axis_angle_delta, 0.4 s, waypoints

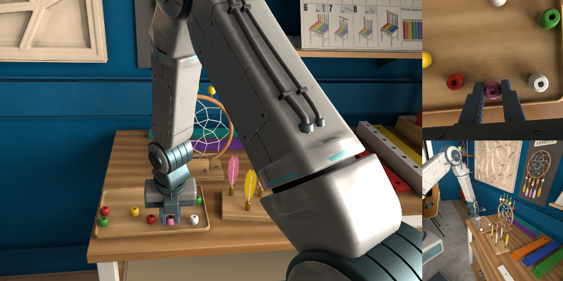R 542 -59 29, 22 -11 -97, -45 -89 0, 21. Base. Camera -22 242 590, 71 -52 -48, -56 -82 5

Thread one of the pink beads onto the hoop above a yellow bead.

position: 2.0 -1.4 7.4; rotation: -0.42 -0.91 0.00 0.8; gripper: 1.0
base: 0.0 0.0 0.0
